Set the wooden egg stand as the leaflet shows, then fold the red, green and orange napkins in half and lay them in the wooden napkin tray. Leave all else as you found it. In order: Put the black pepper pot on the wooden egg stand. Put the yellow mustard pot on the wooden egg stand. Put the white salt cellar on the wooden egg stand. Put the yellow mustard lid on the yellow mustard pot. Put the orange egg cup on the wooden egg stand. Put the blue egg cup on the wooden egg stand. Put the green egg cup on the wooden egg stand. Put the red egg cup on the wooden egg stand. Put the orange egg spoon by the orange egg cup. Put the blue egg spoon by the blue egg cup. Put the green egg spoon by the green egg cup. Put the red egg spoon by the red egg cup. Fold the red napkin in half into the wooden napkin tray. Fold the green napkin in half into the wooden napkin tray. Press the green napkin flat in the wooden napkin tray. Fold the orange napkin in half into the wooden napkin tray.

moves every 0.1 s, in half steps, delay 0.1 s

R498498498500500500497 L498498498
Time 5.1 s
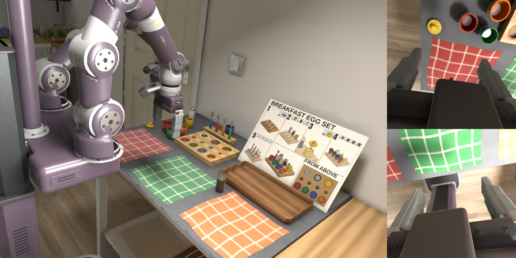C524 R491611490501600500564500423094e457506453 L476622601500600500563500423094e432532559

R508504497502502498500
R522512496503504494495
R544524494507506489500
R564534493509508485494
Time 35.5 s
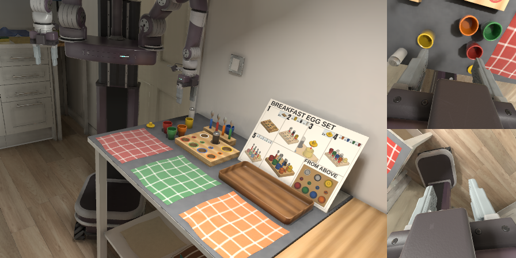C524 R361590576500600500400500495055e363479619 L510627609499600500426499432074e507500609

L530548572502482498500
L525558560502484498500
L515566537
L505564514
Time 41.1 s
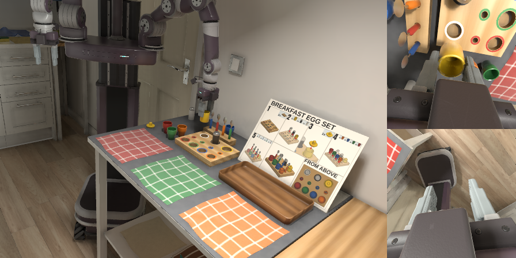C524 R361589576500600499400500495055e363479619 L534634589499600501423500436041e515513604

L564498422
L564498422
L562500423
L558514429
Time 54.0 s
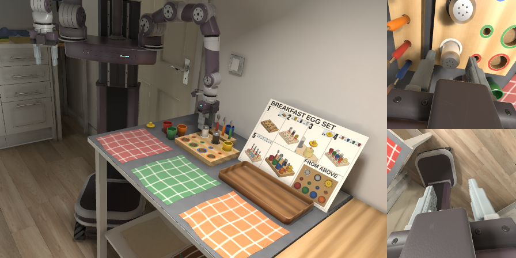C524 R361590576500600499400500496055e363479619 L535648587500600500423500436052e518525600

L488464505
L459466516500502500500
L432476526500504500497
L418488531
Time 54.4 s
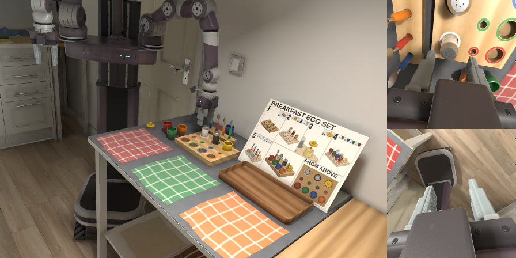C524 R361590576500600500400500496055e363479619 L531643588500600500423500436052e515519601

Re500500498 L414496531500502500500e462488497
L418500529500504500500
L422500531500504500497
L420502533
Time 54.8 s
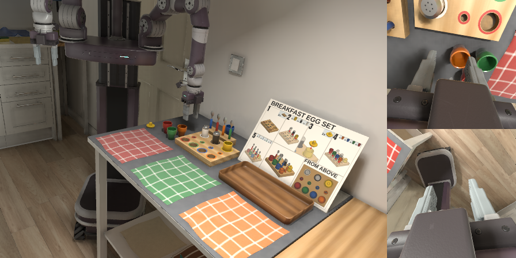C524 R361590576500600500400500495055e363479619 L514641594501600499421500438049e508516600

L415502533502502502500
L414500531500504502500
L411502534500504502496
L411502534500504500500
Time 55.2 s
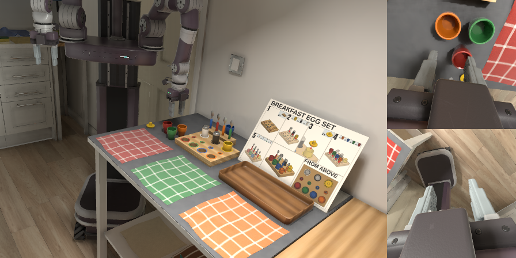C524 R361590576500600499400500495055e363479619 L497642600501600500420501440046e500516596

L413502536
L428502526498502504500
L453502518498502502500
L471502514500502500500
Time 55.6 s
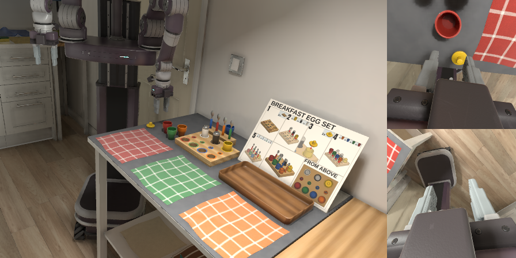C524 R361590576500600499400500495055e363479619 L479643607501600500419501442042e487519589

L475502512
L473502512
L471502511
L473516510500502502500
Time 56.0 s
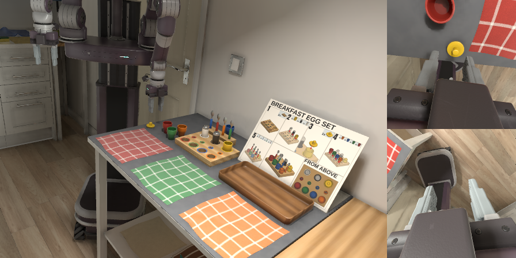C524 R361590576500600499400500496055e363479619 L473644609501600500418501442042e479522586

L479538510
L487546507
L494536504
L498520502
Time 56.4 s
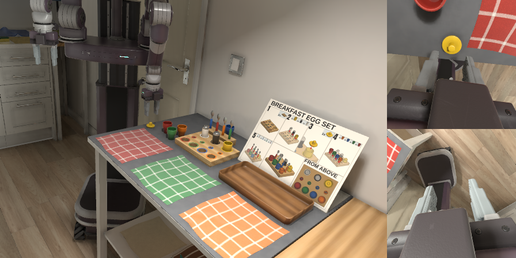C524 R360590576500600499400500496055e363479619 L468650611501600501418501443042e474530583

L500508504
hold
hold
L500500502500500500493
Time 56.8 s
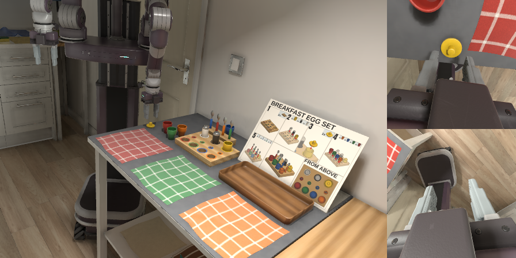C524 R361590576500600499400500496055e363479619 L468653611500600500418501443042e474534582

L500510500
L500522500500500500496
L500526502
L500526502
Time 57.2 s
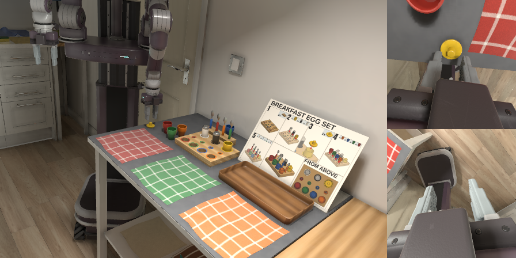C524 R361590576500600499400500496055e363479619 L468656611500600501418501443032e474536582

L500522502
L500516502
L500508502
hold
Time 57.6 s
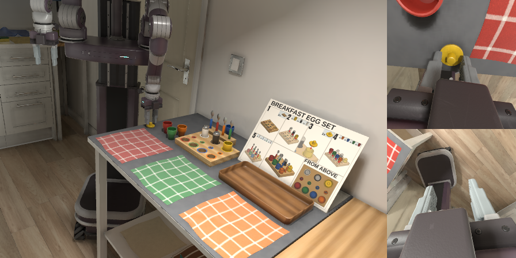C524 R361590576500600499400500496055e363479619 L468661611500600501418501443032e474542581

hold
L498498502498500500468
hold
hold
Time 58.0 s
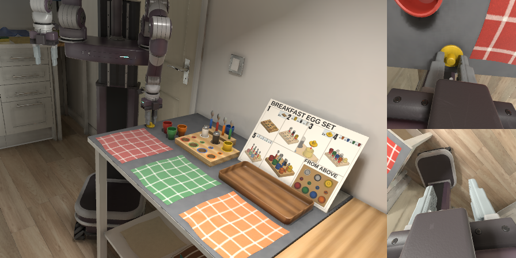C524 R361590576500600499400500495055e363479619 L468661611500600500418500443014e474542581

hold
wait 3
Le501508486
Le502512476
Re500498500 L500500500e504514476
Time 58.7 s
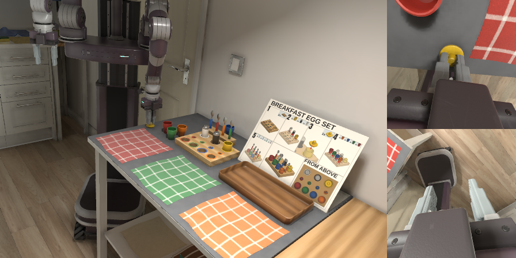C524 R361589576500600499400500496055e363478619 L468661611500600500418500443013e474543580

Re500502504 L500492502e502506478
L500476502
L502454500
L504430500
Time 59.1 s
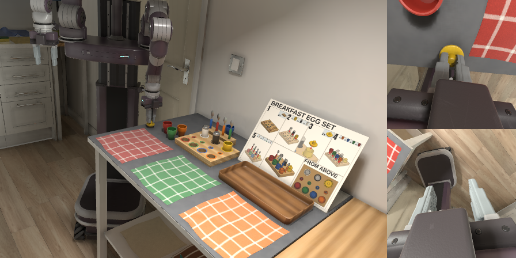C524 R361590576500600500400500495055e363479619 L468658611500600500418500443013e475543576

L517420492
L542434480500498500500
L566456470502496500500
L579476463
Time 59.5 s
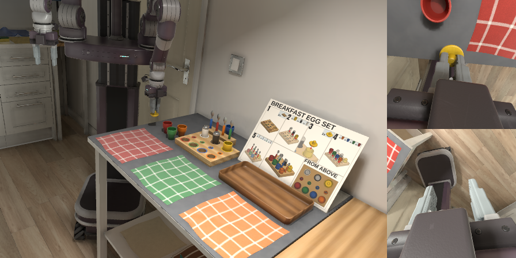C524 R360590576500600500400500496055e363478619 L474643608500600500418500442013e482525581

L585486461500496498500
L585490461500496498500
L585492459
L585492459500496498500
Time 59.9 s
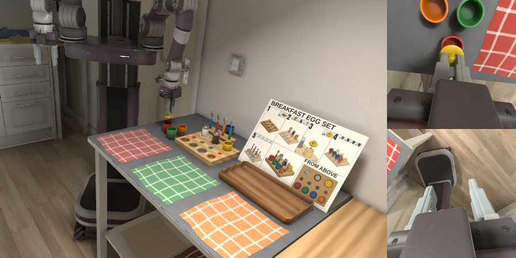C524 R361590576500600499400500496055e363478619 L492640599500600500420500440013e497515590

L585490461
L577492463500496498500
L569492466
L554492471500498500500
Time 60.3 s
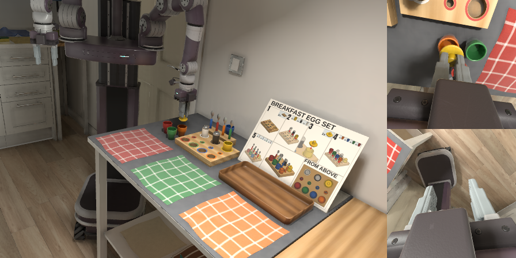C524 R361590576500600499400500496055e363478619 L509639591500600500421500438013e504513595

L537496483500498500500
L529496489
L529494487500498498500
L527496488
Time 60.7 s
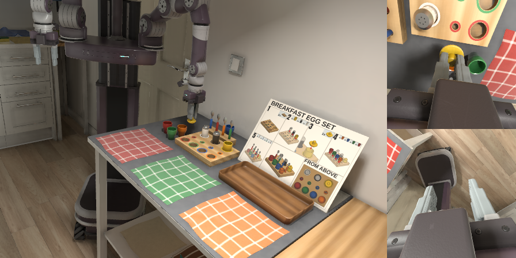C524 R361590576500600499400500495055e363478619 L518638587500600500422500437013e508513597

L533496485
L550494474500498498500
L569494460
L576496449
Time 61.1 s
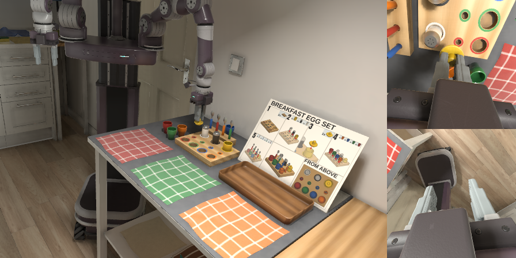C524 R361590576500600499400500495055e363478619 L528637581500600501423501436013e510514597

L576498445
L575498443
L573498444
L571498444
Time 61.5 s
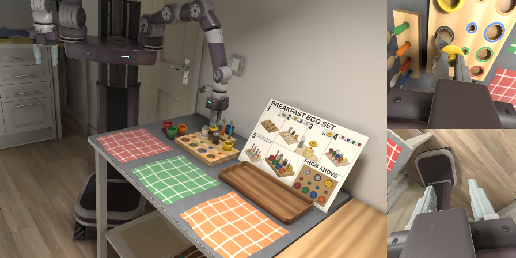C524 R361590576500600499400500495055e363478619 L544637569500600501423501436013e515522596

L570500446
L557514457
L536530473
L517534489
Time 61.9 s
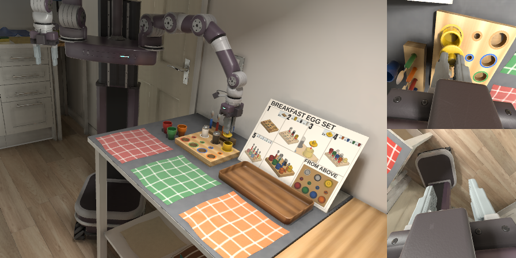C524 R361589576500600499400500495055e363478619 L558639559500600501423501436013e518536594

L504528498
L496516502
hold
hold
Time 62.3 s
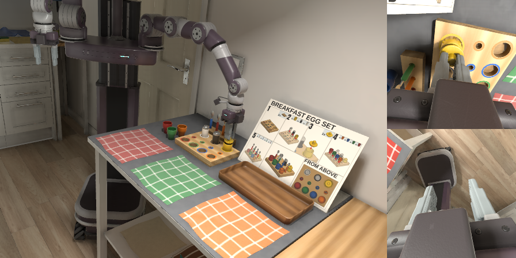C524 R361589576500600499400500496055e363478619 L559644558501600500423501436013e519544594

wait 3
L498498504
hold
L498500502
L498502502
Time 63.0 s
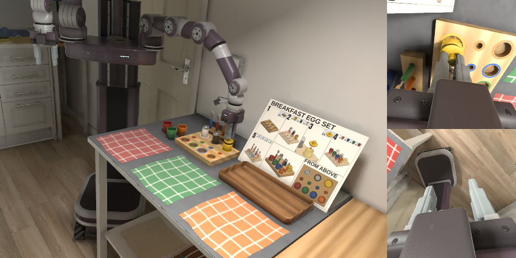C524 R361590576500600499400500495055e363478619 L559645558501600500423501436013e519544594

L498504502
L498506502
L498506502
L498506502
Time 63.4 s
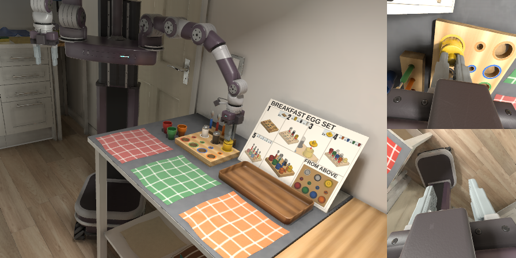C524 R361590576500600499400500495055e363478619 L559646558501600500423501436013e519545594

L498506502
L498504502
L498504502
hold
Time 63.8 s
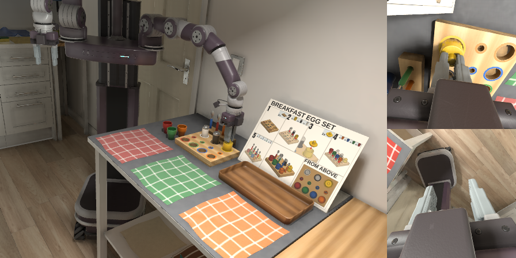C524 R361590576500600499400500495055e363478619 L559648558501600500423501436013e519547594

L498498502
hold
hold
hold
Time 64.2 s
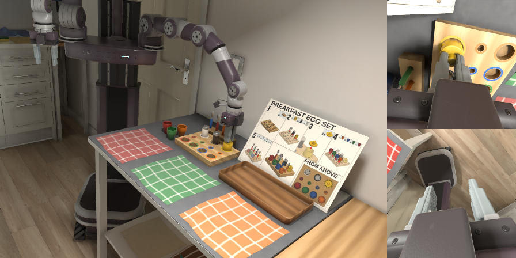C524 R361590576500600500400500495055e363478619 L559648558501600500423501436013e519547594

hold
hold
L498498502500500500519
hold
hold
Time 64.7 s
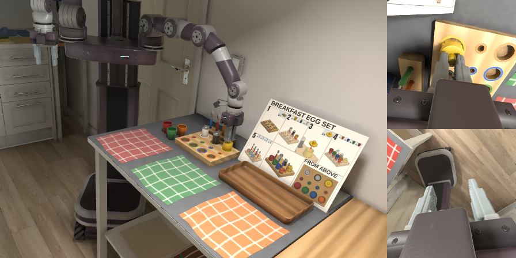C524 R361590576500600499400500496055e363478619 L559648558501600500423501436027e519547594

hold
L496490500500500500504
L496474500
L492458505500496500506
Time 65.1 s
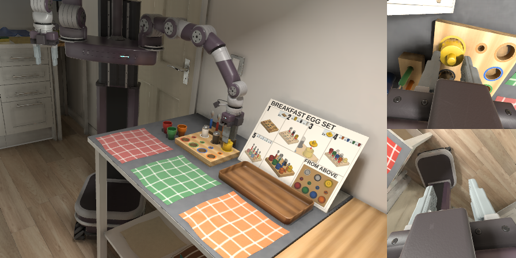C524 R361590576500600499400500495055e363478619 L559647558501600500423501436036e519546594

L475452518500488500500
L457458532500478500504
L439474541500470500500
L432490548500464500504
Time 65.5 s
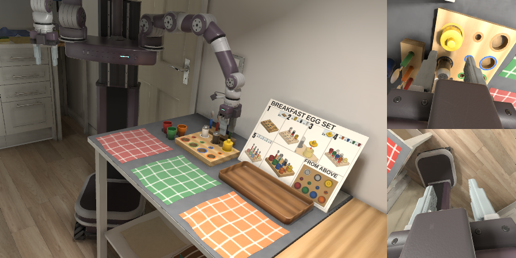C524 R361590576500600500400500495055e363478619 L554639561501600500429501430046e518533595

L428496550500462502500
L428496550500462502504
L428496550500462502500
L426498550500462502503
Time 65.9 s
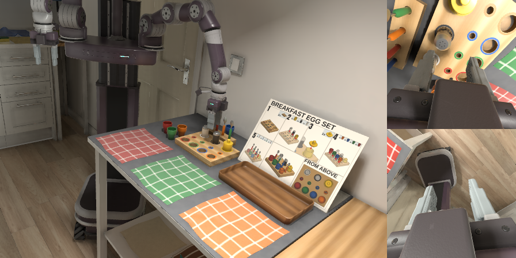C524 R361590576500600500400500495055e363478619 L540638571501600500450500413054e514521596

L428498550500464502500
L428496550500464500504
L428496550502464500500
L430498550502464502504
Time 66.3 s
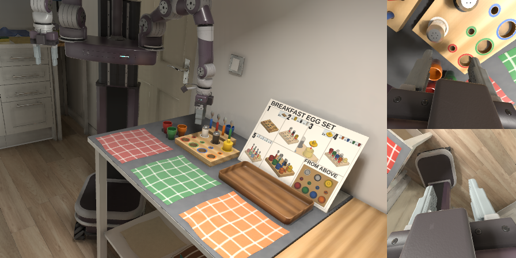C524 R361590576500600500400500495055e363478619 L525638582501600499476500403061e509515597

L436498546500466502500
L439502541500468500500
L453520532500476500500
L472538522502486500500
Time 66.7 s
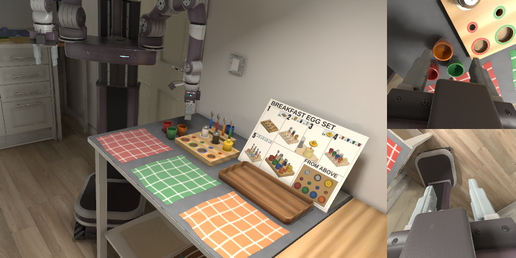C524 R361590576500600500400500496055e363478619 L511638591501600499502499400065e505512597

L487542511
L494534504
L498516502e456524554
Le453510558
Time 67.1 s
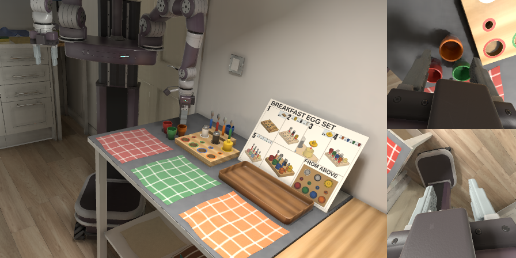C524 R361590576500600499400500496055e363478619 L507646594501600500508500400065e506520594

Le453506560
Le453508558
hold
L500502502
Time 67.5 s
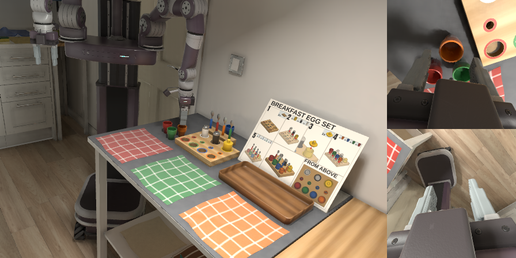C524 R361590576500600499400500496055e363478619 L507647594501600500508500400065e506520594

hold
L500512502
L500526502498498500495
L500534502
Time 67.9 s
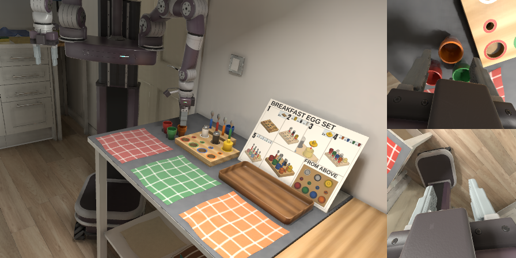C524 R361590576500600499400500496055e363478619 L507648594501600500508500400065e507522594

L500532502500500500500
L500528502
L498522502
L498512502
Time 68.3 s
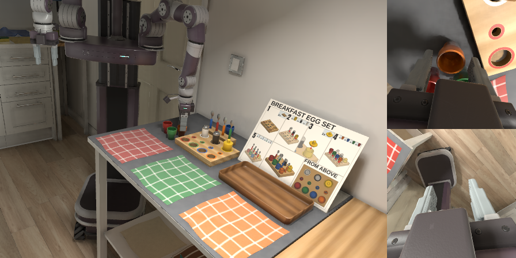C524 R361590576500600499400500496055e363478619 L508655594500600500508500400060e509529592

L498502502500500500497
hold
L498498502500500500460
L498498502498500500460
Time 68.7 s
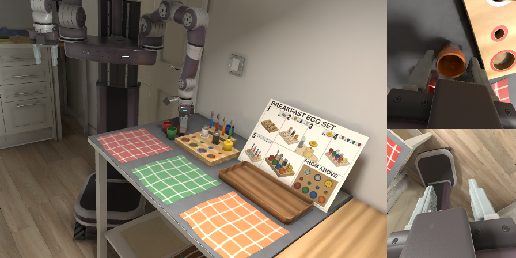C524 R361590576500600499400500495055e363478619 L508657594500600501508501400057e509531592

L500498502498500500490
L500498502500500498490
L500498500500500498490
L498498500500500500500
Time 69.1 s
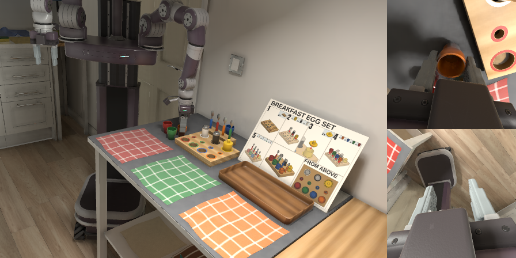C524 R361590576500600499400500496055e363478619 L508657594500600500508500400045e509531592

hold
hold
hold
hold
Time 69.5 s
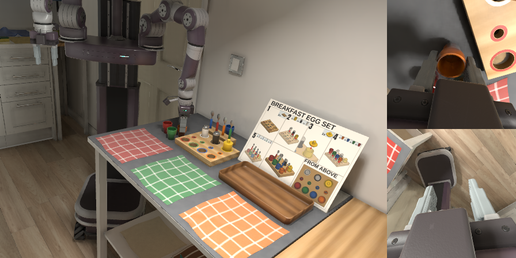C524 R361590576500600499400500495055e363478619 L508657594500600500508500400045e509531592

L498480502
L500460502
L503438494
L509428485500504500500
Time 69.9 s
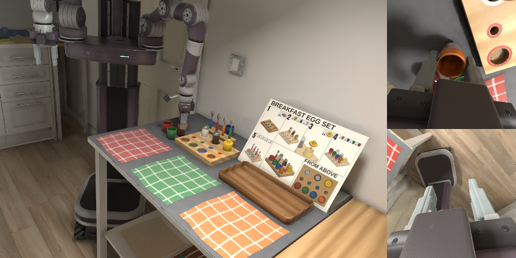C524 R361590576500600500400500495055e363478619 L508652594500600500508500400045e508527593

L517444468500516500500
L526470452500528500500
L535488439500534500500
L541496434500534500500
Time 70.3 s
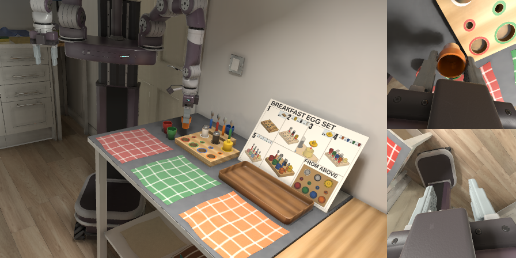C524 R361590576500600499400500495055e363478619 L512642585500600500494500400045e505516594

L541498434500532500500
L538496433500534500500
L536496433500534498500
L538496433498534498500
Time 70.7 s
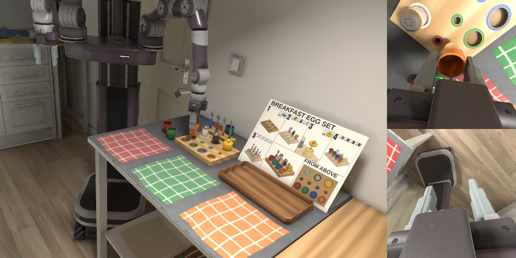C524 R361590576500600499400500496055e363478619 L521642571500600501469501405045e505519591

L539496435498532500500
L539496435498532500500
L539496435498534498500
L537496435498534498500
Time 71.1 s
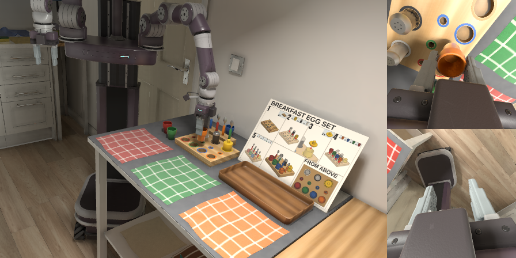C524 R361590576500600499400500496055e363478619 L530641556500600500446500416045e506526587

L537496435500534498500
L537500437500532498500
L532508447498526500500
L523516462498518500500
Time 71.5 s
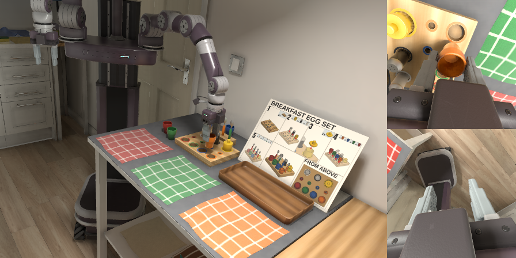C524 R361590576500600499400500495055e363478619 L538641542500600501427501432045e506537584

L511522483498510498500
L502522496
L498514502
hold
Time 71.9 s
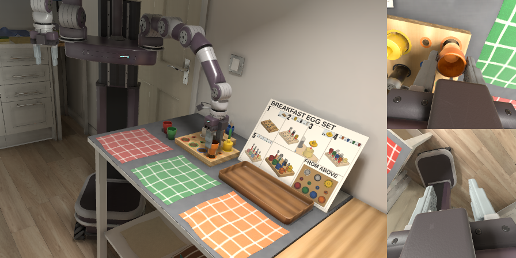C524 R361589576500600499400500495055e363478619 L540646538500600500423500436045e507547583

hold
hold
L498500502
L498502504
L498504504
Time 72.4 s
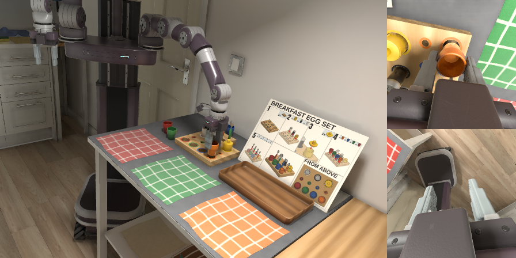C524 R361590576500600499400500495055e363478619 L540647538500600500423500436045e507548583

L498506502
L498508502
L498508502
L498506502
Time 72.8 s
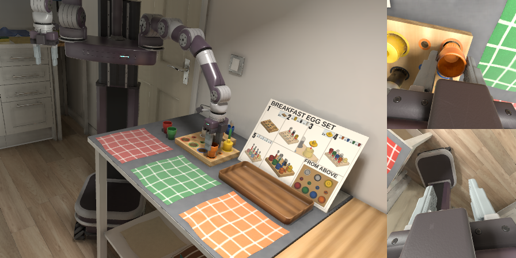C524 R361590576500600499400500495055e363478619 L540649538500600500423500436045e507550583

L498506502
L498506502
L498506502
L498506502
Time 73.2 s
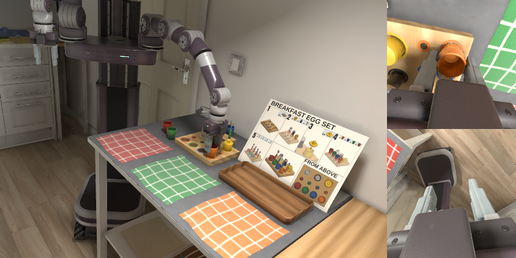C524 R361590576500600499400500496055e363478619 L540651538500600500423500436045e507552583

L498506502
L500506502
L498508502
L498508502
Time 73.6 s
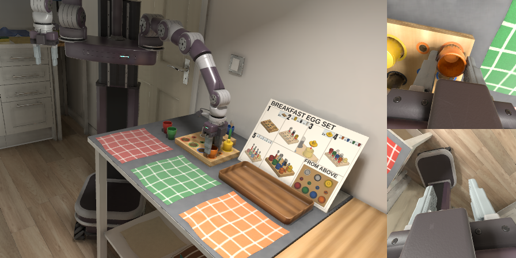C524 R361590576500600499400500495055e363478619 L540653538500600500423500436045e507554583

L498506502
L498496502
hold
hold
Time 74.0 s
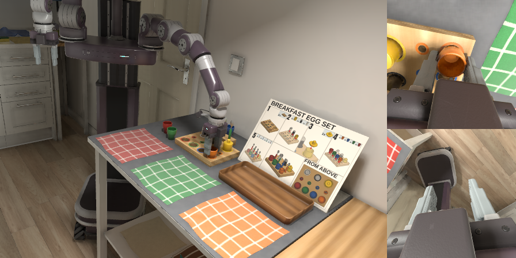C524 R361590576500600499400500496055e363478619 L540653538501600500423500436045e507555583

hold
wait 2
L498498502500500500517
hold
hold
